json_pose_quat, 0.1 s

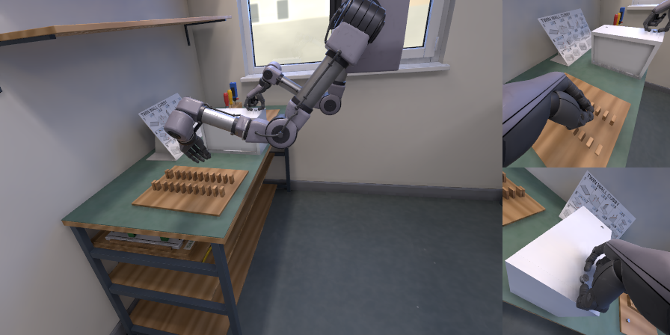R 502 -271 998, 0 -2 -100, 100 -2 0, 13, tips 15 26 109, 23 66 109, 5 43 74, -11 40 66, -27 37 59. L 555 220 982, -37 -34 -87, -77 63 9, 0, tips 15 -41 124, 21 -51 126, 5 -50 125, -11 -51 122, -29 -52 110. Base. Camera 70 1070 1417, 31 -83 -47, -95 -29 -11
{"right": {"position": [0.502, -0.271, 0.998], "rotation": [0.008, 0.715, 0.699, -0.005], "gripper": 0.013, "thumb": [0.015, 0.026, 0.109], "index": [0.023, 0.066, 0.109], "middle": [0.005, 0.043, 0.074], "ring": [-0.011, 0.040, 0.066], "little": [-0.027, 0.037, 0.059]}, "left": {"position": [0.555, 0.220, 0.982], "rotation": [0.249, 0.426, -0.867, 0.071], "gripper": 0.000, "thumb": [0.015, -0.041, 0.124], "index": [0.021, -0.051, 0.126], "middle": [0.005, -0.050, 0.125], "ring": [-0.011, -0.051, 0.122], "little": [-0.029, -0.052, 0.110]}, "base": [0.000, 0.000, 0.000]}

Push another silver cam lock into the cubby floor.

{"right": {"position": [0.497, -0.272, 1.012], "rotation": [-0.006, 0.715, 0.699, -0.012], "gripper": 0.014, "little": [-0.027, 0.037, 0.060]}, "left": {"thumb": [0.015, -0.044, 0.123], "index": [0.021, -0.048, 0.125], "middle": [0.005, -0.049, 0.124], "ring": [-0.012, -0.052, 0.122]}}
